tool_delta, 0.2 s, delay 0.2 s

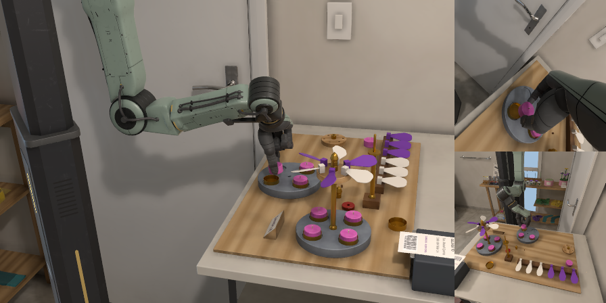R 86 685 1386, 10 99 -3, 19 1 98, 19, tips 19 29 148, 20 80 150, 9 54 76, -13 52 67. Base. Camera 1622, -3 42 91, 100 6 0

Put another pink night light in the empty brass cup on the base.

R514499518500500500485t501511498i501490498m500499501r500500500 B500500500
